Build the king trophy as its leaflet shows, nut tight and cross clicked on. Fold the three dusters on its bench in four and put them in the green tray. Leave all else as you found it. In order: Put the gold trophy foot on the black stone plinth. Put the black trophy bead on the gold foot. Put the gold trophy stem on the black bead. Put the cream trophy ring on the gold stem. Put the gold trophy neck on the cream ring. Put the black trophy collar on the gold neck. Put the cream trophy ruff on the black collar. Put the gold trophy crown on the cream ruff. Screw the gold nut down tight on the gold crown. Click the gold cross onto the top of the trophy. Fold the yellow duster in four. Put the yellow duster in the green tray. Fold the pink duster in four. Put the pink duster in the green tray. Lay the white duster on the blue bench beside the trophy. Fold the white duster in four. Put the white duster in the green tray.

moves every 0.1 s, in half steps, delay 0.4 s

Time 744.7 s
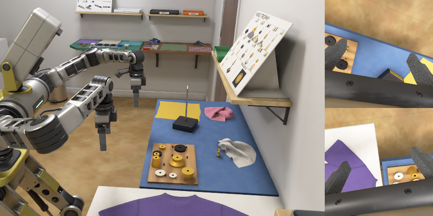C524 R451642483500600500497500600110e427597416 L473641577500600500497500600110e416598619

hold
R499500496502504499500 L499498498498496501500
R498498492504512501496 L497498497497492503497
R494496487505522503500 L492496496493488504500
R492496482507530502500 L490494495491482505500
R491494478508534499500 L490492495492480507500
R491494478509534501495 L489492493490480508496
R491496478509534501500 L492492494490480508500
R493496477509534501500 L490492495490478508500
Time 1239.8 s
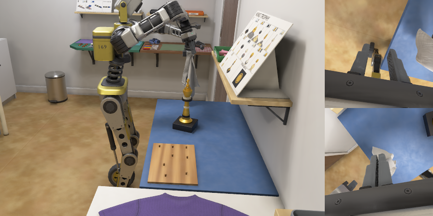C524 R555607685535591479450499413002e516542629 L550642724500600500501500400033e506583781

hold
hold
hold
hold
hold
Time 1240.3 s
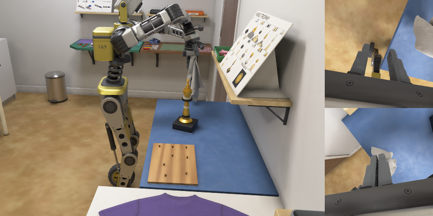C524 R559609687536591478450499414002e517544632 L550642724500600500501500400033e506583781

hold
hold
hold
hold
hold
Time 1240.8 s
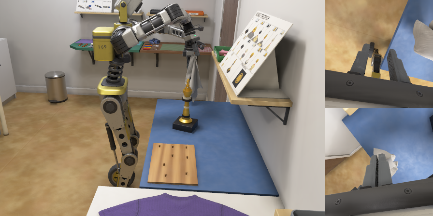C524 R559609687536591478450500414002e517544632 L550642724500600500501500400033e506583781

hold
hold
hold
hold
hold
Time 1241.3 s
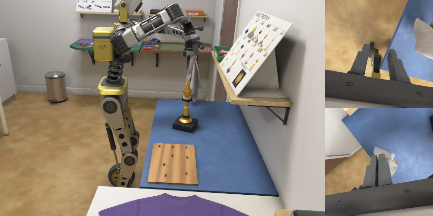C524 R559609687536591478450500414002e517544632 L550642724500600500501500400033e506583781

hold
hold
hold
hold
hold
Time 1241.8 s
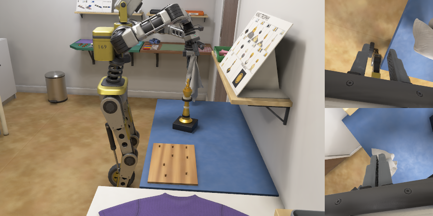C524 R559609687536591478450500414002e517544632 L550642724500600500501500400033e506583781

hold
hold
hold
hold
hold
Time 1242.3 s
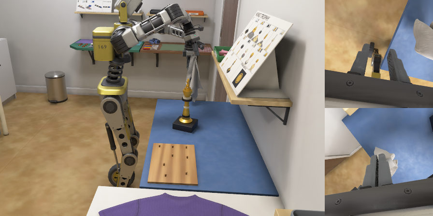C524 R559609687536591478450500414002e517544632 L550642724500600500501500400033e506583781

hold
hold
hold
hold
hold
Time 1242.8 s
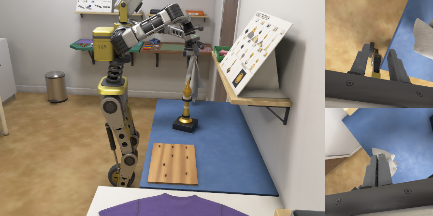C524 R559609687536591478450500414002e517544632 L550642724500600500501500400033e506583781

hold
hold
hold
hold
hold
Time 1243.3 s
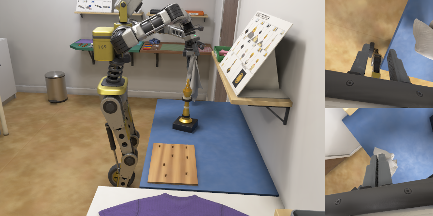C524 R559609687536591478450500414002e517544632 L550642724500600500501500400033e506583781

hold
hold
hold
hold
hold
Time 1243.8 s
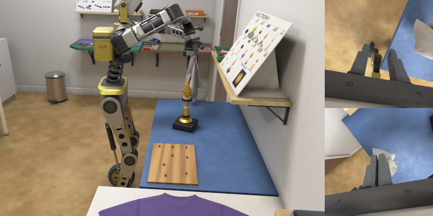C524 R559609687536591478450500414002e517544632 L550642724500600500501500400033e506583781

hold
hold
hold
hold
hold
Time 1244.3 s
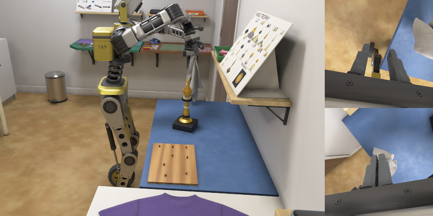C524 R559609687536591478450500414002e517544632 L550642724500600500501500400033e506583781

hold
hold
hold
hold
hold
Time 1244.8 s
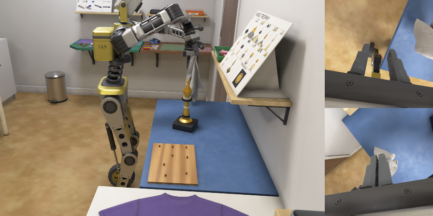C524 R559609687536591478450500414002e517544632 L550642724500600500501500400033e506583781

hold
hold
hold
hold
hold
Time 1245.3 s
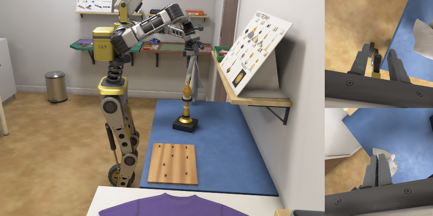C524 R559609687536591478450500414002e517544632 L550642724500600500501500400033e506583781

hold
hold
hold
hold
R501512489
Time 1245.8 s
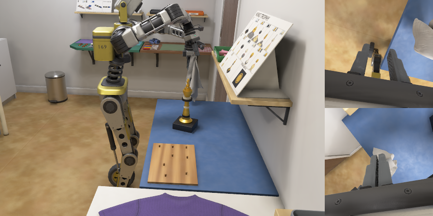C524 R559609687536591478450500414002e517544632 L550642724500600500501500400033e506583781

R501524479
R504538467500502500500
R505546458
R502548455502502499500
R496548455503502501500
R490548455501504504500
R487546454501504504500e502506468
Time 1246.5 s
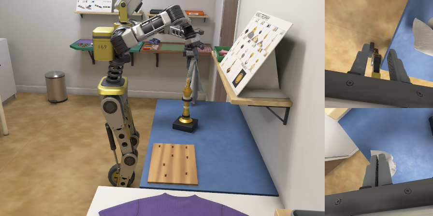C524 R560618679536591478449500414002e519546627 L550642724500600500501500400033e506583781

R481546456501502504500
R478544457503504503500
R476544457504504505500
R474546458502504506500
R471546463502504506500
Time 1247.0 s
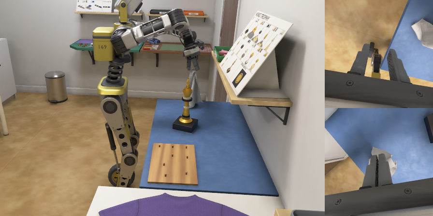C524 R556631667533592479447500415002e520549617 L550642724500600500501500400033e506583781

R470546466504504505500
R465548469504504505500
R460548473504504505500
R456546481504504505500
R455546483501504504500
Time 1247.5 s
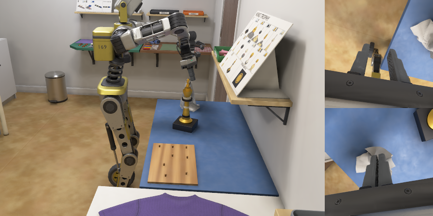C524 R549644656528594481443500418002e521553608 L550642724500600500501500400033e506583781

R453546486501504504500e507538483
R453546486504504505500e506552473
R453546486504504505500e504558473
R454546488504504505500e501556479
R453546490504504505500e498566475
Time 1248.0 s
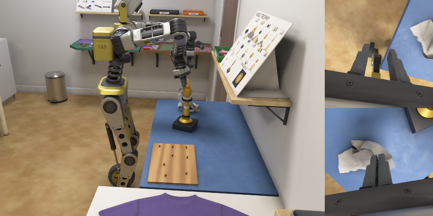C524 R538655652524595482441500419002e522561603 L550642724500600500501500400033e506583781

R453546490503504503500e495574470 Le500496500
R451546493503502503500e492572475
R450546495504502505500e489568478
R450544495504502505500e486564482
R452544495504502505500e481564481
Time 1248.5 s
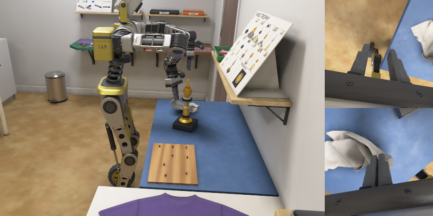C524 R525668648519597485438500422002e522578595 L550642724500600500501500400033e506583781

R454540496503502503500e480560483
R461534496503502503500e484544488
R470526497503502503500e487532492
R479520499e487528494
R489510499
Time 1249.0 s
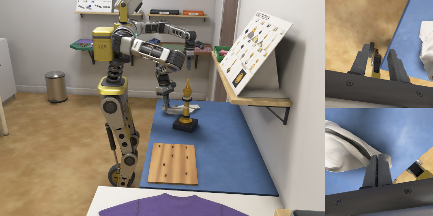C524 R510681647515598488436500423002e518596590 L550642724500600500501500400033e506583781

hold
hold
hold
L501506483499504498500
L504514461500508494500
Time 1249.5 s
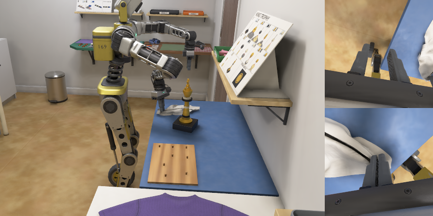C524 R507685647514598489435500424002e515601589 L550642724500600500501500400033e506583781

L506522441499512492500
L508528428499514490500
L509530424498516488500
L511528423496516487497
L509528424496516487500
L509528424498516488500
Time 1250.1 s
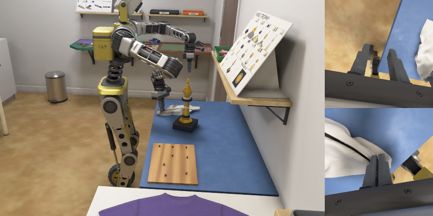C524 R507685647514598489435500424002e515601589 L552647712506600499492499400033e511586774

L508528422498516488500
L508528422496516487500
L509528424496516487500
L509528425498516488500
L509524430498514488500
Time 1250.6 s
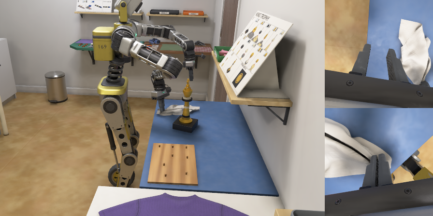C524 R507685647514598489436500424002e515601589 L554654691517598495477499403030e518591760

L507522439497512490500
L506518454498510492500
L504512467498506494500
L501506483499504496500
hold
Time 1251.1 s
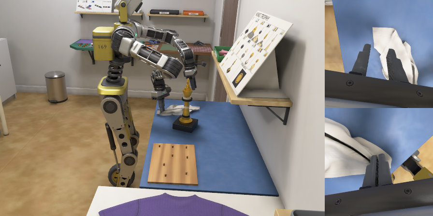C524 R507685646514598489436500424002e515601589 L556661673525596490465500406030e521596745

L500500500
hold
R500498500 L499498503
R503484501500496500500 L494492515497506497500
R508468504499490498500 L493486530494514494503
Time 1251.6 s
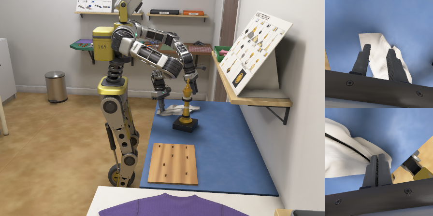C524 R507685647514598489436500424002e515601589 L557663667528595488460500408030e522597742

R512450505497484497500 L488480548492522488500
R513436506496482495500 L483474558489526485500
R515430508496480495500e513452502 L482472561489528485500e467478599
R515432506496480495500e513446502 L482472561489528485504
R517432507498478494500 L480474555487528485500
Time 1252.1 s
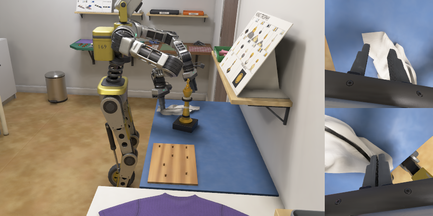C524 R508676647516598489443500418002e516597588 L555660675533592480449499414033e520596752

R517432507498476494500 L478478549485528486500
R519432506498472494500 L478482541484528488500
R519434506498470494500 L476486535484528488504
R521434508498468494500 L476488531482526489500
R523436507498466492500e491446484 L475488527480526492500
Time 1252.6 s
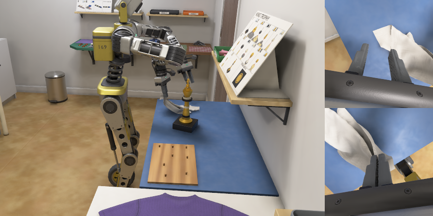C524 R512659649523597490459501409002e519584588 L550653689537584461430498429037e508592777

R523438507500466494500e484448484 L473490521480528492500
R521440508500466494500 L475492519480528492503
R521442508500466494500 L476492516480526492500
R519444506500468494500 L478492516480524492500
R519444506500468494500 L476494516480524492500
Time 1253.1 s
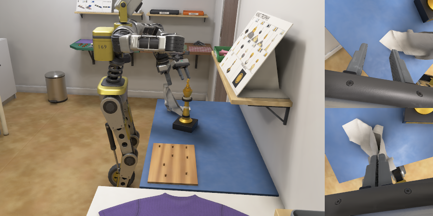C524 R518641651531595497489501401002e516570584 L543650697532572438414495450041e493589792

R519444506501466496500 L473494515478526490503e451542518
R518446505501464496500 L470494516478528490500
R516446503501464496500 L470492516479528492500
R514448504501466496500e473480475 L473490515480524492500
R513450502501466496500 L477494512482522491500
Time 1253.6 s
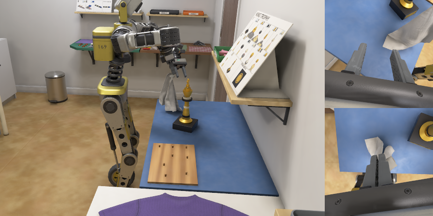C524 R523625653535593508521501402002e510561577 L536648702520556420404495472047e482592798

R513452502501464497500 L482496510485518494500
R509470501502476499500 L491498505493510498503
R503490501
hold
R500500500 L500500500
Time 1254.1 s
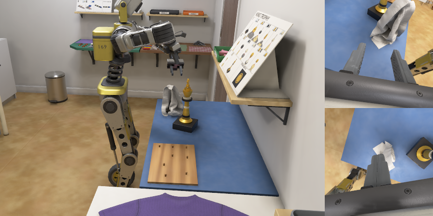C524 R527611653534592521552500414000e502558570 L529646706505540409400499494047e475598800

hold
hold
hold
hold
hold
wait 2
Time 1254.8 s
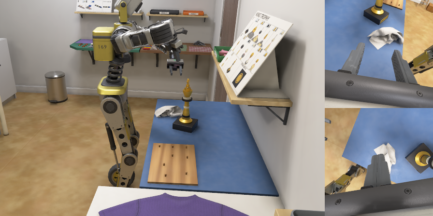C524 R527609654533592522555501416000e502558570 L529646706504540408400499495050e475598799

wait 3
R492496488499492503507 L503502491505494503497
R486492475495486504510 L508506479512488505495
R477486461493480504500 L512510467517482507500
R472484452492474507506 L515512462520478510500
R471484450492474507500 L517510461522476510500
R472484452492474507507 L515508463522476510495e560454478
R474486458494476506500 L512508467518480509500e563450473
R477488461494480506500 L512508471518482509500e553470470
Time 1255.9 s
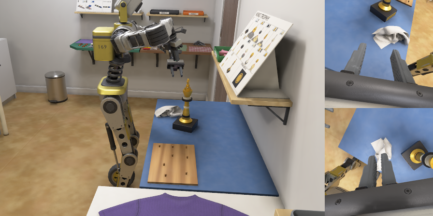C524 R522606644525594522568499427016e495560563 L532648698514553416402494480045e480596798

R479488463494480506505 L510510472518482509500
R479486463494480506500 L513510468520478508500
R479488463494480506500 L516510465522476510495
R481490468493484504500 L519510462522474510500
R486494477495488504500 L517512461522474510500
